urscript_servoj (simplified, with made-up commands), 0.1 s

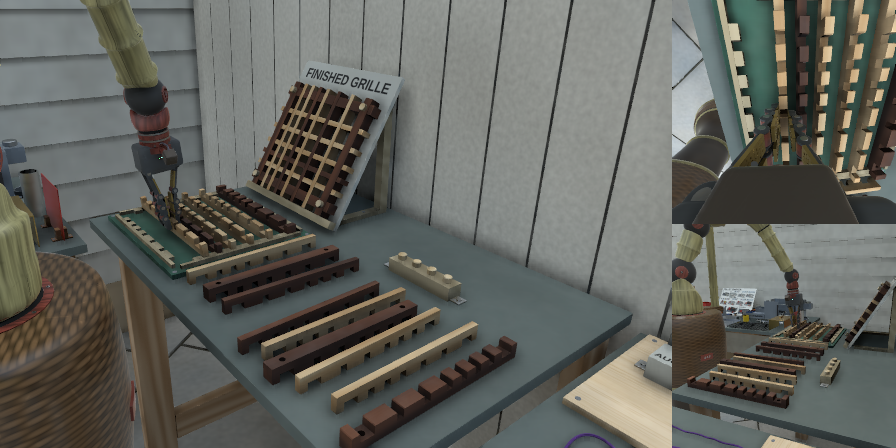R joints -67 23 34 90 -8 29 -38, 275 529 900, 9 4 -100, 93 36 9, 11. Torso joints 274. Base. Camera 277 -703 1386, 28 88 -39, 96 -29 2
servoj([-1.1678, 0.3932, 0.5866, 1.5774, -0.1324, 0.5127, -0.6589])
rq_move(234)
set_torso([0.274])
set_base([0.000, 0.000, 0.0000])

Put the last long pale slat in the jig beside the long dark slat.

servoj([-1.1670, 0.3903, 0.5922, 1.5846, -0.1276, 0.4987, -0.6627])
rq_move(255)
set_base([0.000, 0.000, -0.0001])
